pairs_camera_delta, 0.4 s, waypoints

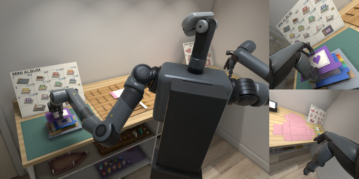R 617 -121 1246, -7 85 52, 21 -50 84, 96, tips 17 -13 122, 29 106 123, 6 107 125, -18 107 121. L -455 150 1130, -8 85 52, 65 44 -62, 31, tips 17 -14 109, 27 -78 109, 6 -45 65, -14 -43 57. Base. Camera 847, 7 -85 -52

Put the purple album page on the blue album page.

R: position x=+0 y=+0 z=+0 | L: position x=+18 y=+16 z=-3 grip=-15 thumb thumb_x=+1 thumb_y=-7 thumb_z=-1 index index_x=+0 index_y=+7 index_z=-2 middle middle_x=+0 middle_y=+0 middle_z=+0 ring ring_x=+0 ring_y=+0 ring_z=+0 | base forward=+0 left=+0 turn_left=+0.0
